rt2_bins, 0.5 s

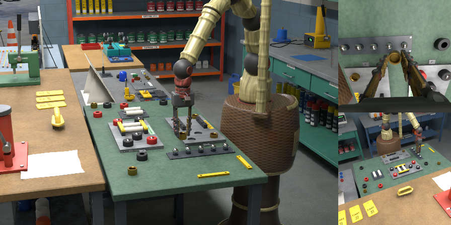R 261 474 98, 0 0 -100, 82 57 0, 36. Base. Camera -363 2380 832, 32 -90 -31, -94 -34 0

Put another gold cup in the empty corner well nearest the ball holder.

0 129 37 120 128 128 128 201 128 128 128
